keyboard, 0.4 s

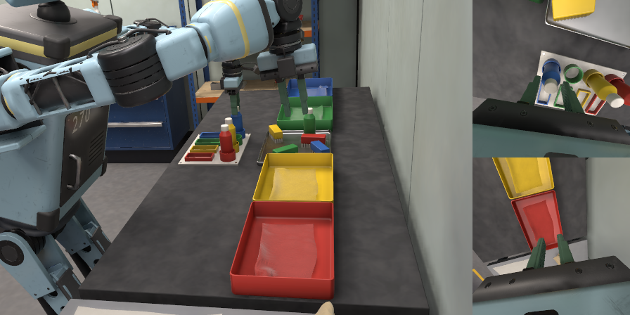R 97 299 922, 13 99 -3, 98 -13 -17, 24. L -43 502 1602, -1 100 2, -17 2 -99, 42. Base. Camera 618, -3 39 92, 100 8 0

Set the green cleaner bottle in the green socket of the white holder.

L> d1 r18
